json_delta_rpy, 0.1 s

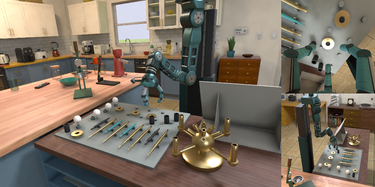R 348 -150 116, 0 0 -100, -100 8 0, 76, tips 0 -47 152, 40 23 152, -40 23 152. Base. Camera 1202 289 481, -82 -48 -31, -49 87 -6

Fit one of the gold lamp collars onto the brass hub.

{"arm": {"position": {"x": -0.2, "y": 0.1, "z": -11.5}, "grip": 0.52}}
